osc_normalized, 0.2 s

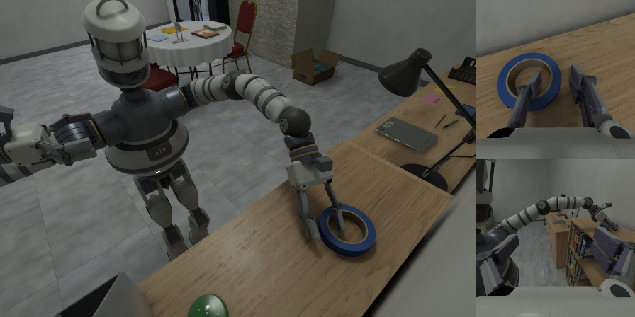R 249 -168 180, 22 97 -7, 97 -22 -2, 120. L 698 126 31, 73 -30 -62, -38 -93 0, 52. Camera 811 -175 494, -59 43 -68, 62 78 -4

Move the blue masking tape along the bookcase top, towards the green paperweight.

[0.000, 0.000, 0.000, 0.000, 0.000, 0.000, -1.00, -0.002, 0.002, 0.002, 0.000, 0.000, 0.000, 0.79]
